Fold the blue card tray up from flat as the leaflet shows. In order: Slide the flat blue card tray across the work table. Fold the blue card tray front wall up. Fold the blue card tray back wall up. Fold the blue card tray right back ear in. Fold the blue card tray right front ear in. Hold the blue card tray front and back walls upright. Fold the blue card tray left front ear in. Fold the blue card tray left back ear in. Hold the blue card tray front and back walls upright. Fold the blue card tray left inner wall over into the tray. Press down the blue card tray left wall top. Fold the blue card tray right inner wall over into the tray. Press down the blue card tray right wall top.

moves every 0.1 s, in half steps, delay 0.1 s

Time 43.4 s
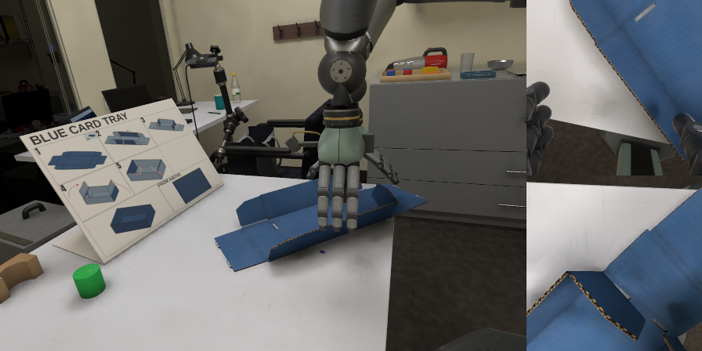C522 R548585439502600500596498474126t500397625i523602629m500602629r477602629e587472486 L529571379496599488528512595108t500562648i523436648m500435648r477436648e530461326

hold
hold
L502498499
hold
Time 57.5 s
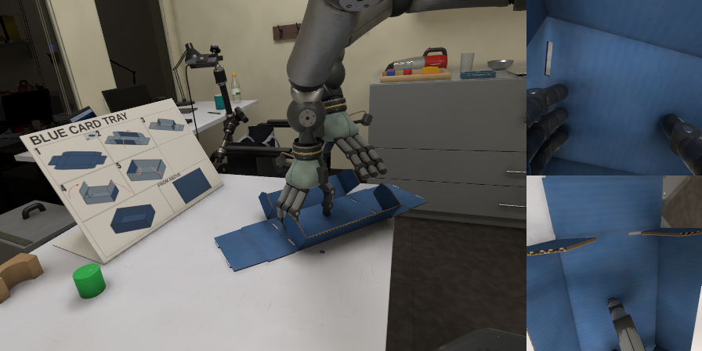C522 R541575426511597476541474413126t500399626i523602629m500600630r477601629e587479486 L517592407498600499582502557086t500553645i523450646m500450646r477449646e528482346

R498530505
R496562506502500499500
R508552483510500502500
R519518454522500510500
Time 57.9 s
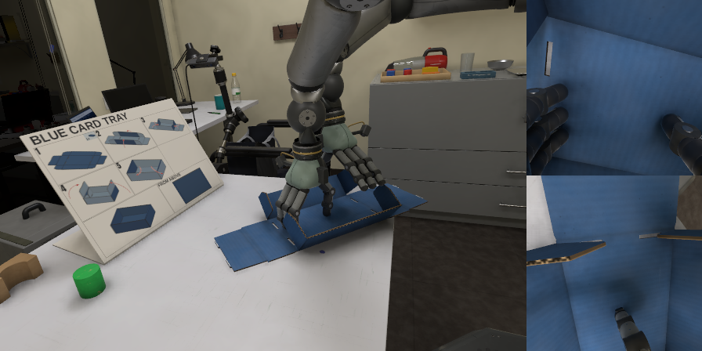C522 R541584427511597478541475412126t500398625i523603628m500601630r477603628e586483485 L517592407498600499582502557086t500553645i523450646m500450646r477449646e528482346

R526504440525500513500
R525506443520500511500e474482446
R517512464517500508500e477480449
R507516486517500508500e482482455
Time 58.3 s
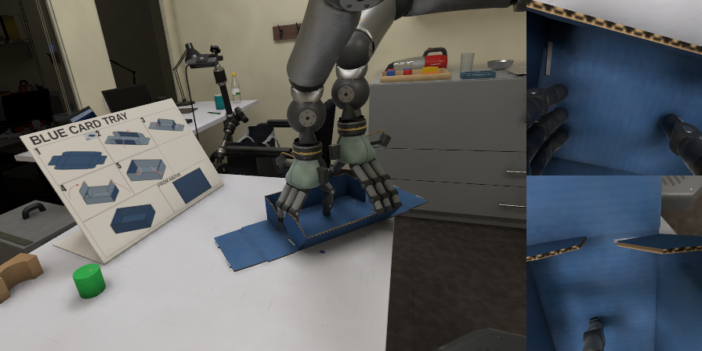C522 R545585416503600495542494410126t500397625i523603628m500601630r477603628e581481475 L517592407498600499582502557086t500553645i523450646m500450646r477449646e528482346

R501510502
R495498513499498498500
R491494519m500502499
R489494520496500500500
